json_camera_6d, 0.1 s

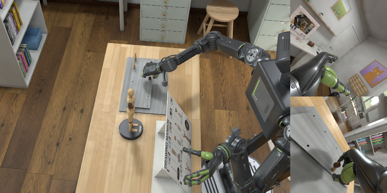R 26 -115 2043, 0 25 97, -100 -8 2, 25, tips 15 19 125, 15 74 125, 6 43 74, -10 40 66, -21 39 59. L 146 236 1230, -100 -5 -2, 2 -73 68, 96, tips 15 12 123, 21 -106 124, 4 -106 125, -13 -107 122, -28 -104 102. Base. Camera 1599, 3 -61 -79
{"right": {"position": [0.026, -0.115, 2.043], "rotation": [-0.081, 0.966, -0.244, -0.997, -0.079, 0.018], "gripper": 0.025, "thumb": [0.015, 0.019, 0.125], "index": [0.015, 0.074, 0.125], "middle": [0.006, 0.043, 0.074], "ring": [-0.010, 0.040, 0.066], "little": [-0.021, 0.039, 0.059]}, "left": {"position": [0.146, 0.236, 1.230], "rotation": [0.050, -0.683, -0.729, 0.020, -0.729, 0.684], "gripper": 0.096, "thumb": [0.015, 0.012, 0.123], "index": [0.021, -0.106, 0.124], "middle": [0.004, -0.106, 0.125], "ring": [-0.013, -0.107, 0.122], "little": [-0.028, -0.104, 0.102]}, "base": [0.000, 0.000, 0.000]}

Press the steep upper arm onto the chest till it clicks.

{"right": {"position": [0.026, -0.120, 2.023], "rotation": [-0.081, 0.966, -0.245, -0.997, -0.079, 0.020], "gripper": 0.024, "thumb": [0.015, 0.019, 0.125], "index": [0.015, 0.074, 0.125], "middle": [0.006, 0.043, 0.073], "ring": [-0.010, 0.040, 0.065], "little": [-0.022, 0.039, 0.059]}, "left": {"position": [0.146, 0.237, 1.230], "rotation": [0.049, -0.681, -0.730, 0.020, -0.730, 0.683], "gripper": 0.096, "thumb": [0.015, 0.012, 0.123], "index": [0.021, -0.106, 0.124], "middle": [0.004, -0.106, 0.125], "ring": [-0.013, -0.107, 0.122], "little": [-0.028, -0.104, 0.102]}, "base": [0.000, 0.000, 0.000]}
